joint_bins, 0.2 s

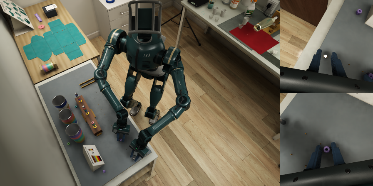R joints 84 -7 -107 54 -112 55 59, 606 101 30, 49 13 -87, 26 -97 1, 26. L joints 85 36 -100 64 -97 48 17, 679 243 61, 48 -14 -86, -26 -96 1, 26. Torso joints 357. Base. Camera 921 413 1287, -48 -24 -84, -44 90 -1

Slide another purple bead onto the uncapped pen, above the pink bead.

127 128 128 127 128 127 128 60 128 128 128 128 128 128 128 60 128 128 128 128
